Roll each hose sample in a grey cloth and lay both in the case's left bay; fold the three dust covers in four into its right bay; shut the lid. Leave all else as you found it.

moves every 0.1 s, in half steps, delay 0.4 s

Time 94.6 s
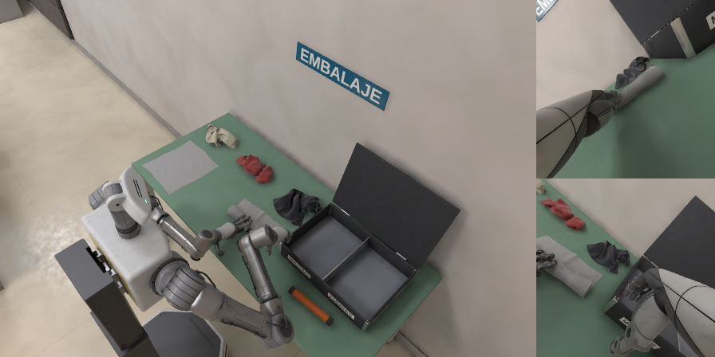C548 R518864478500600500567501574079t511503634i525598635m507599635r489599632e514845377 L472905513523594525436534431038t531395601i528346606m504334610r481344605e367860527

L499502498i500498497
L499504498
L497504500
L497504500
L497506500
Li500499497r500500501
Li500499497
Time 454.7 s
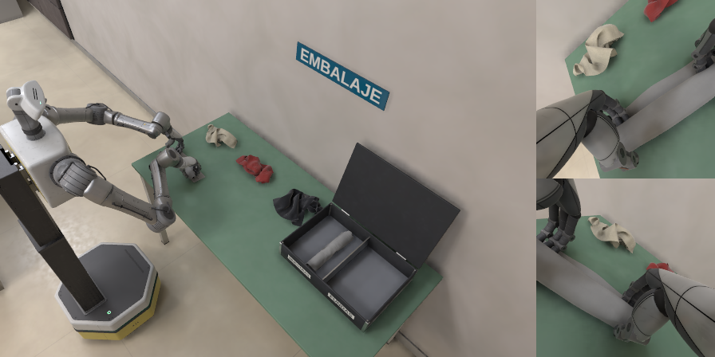C548 R407893610500600500578500562034t514523635i525572636m506573637r488567632e392851506 L377892648472594479427465442057t513486634i525412635m507412635r488412631e282832655

R504496502487500516500t503528493 L496502498512500486500
R505496504489500515500t503528493r500497499 L498500497511502485500
R505496504489500515500t503528493 L498500497510500486500
R502496503487498516500t503528493 L499500498510500486500
R504498502487500516500t503528492m500490496 L497502500511500485500e483510497
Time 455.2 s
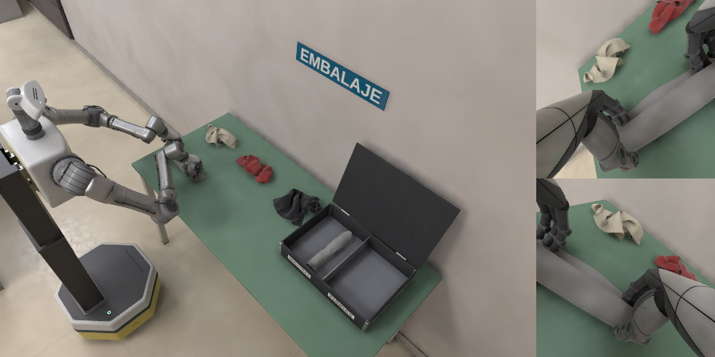C548 R408893610485598488577519561034t514523635i525572636m506574637r488566631e395847513 L377892648485598489423481439057t513486634i525412635m507412635r488412631e276836654

R505498504489500515500t503528492 L497502500512500486500
R505498504488500514500t503528492 L496502498512500486500
R505496504488500514500t503528493 L498500497510500486500
R504498502487500516500t503527493 L499500498510500486500
R504498502487500516500t503527493 L499502498511500485500
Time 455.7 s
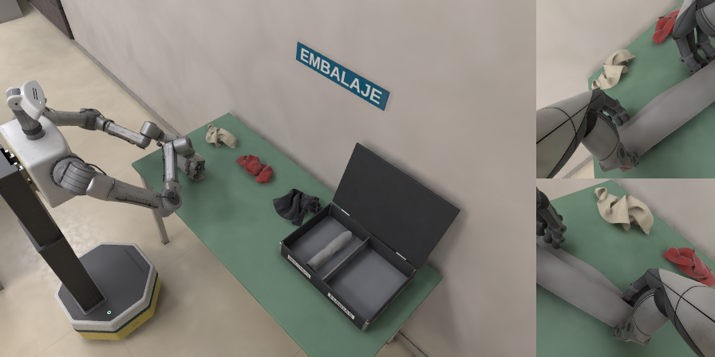C548 R409893611470592476572538558034t514523635i525572636m506574636r488565631e397843520 L378893648499600499422499438057t513486634i525412635m507412635r488412631e271840653

R504500502489500515500t503528493r500498500 L499502498511500485500
R502498503489500515500t503528493 L498502497511500487500
R501498502t503528493 L498500497507500493500
Rt503528493r501498499 L499500498502500496500
R498498497500498500500t503528493
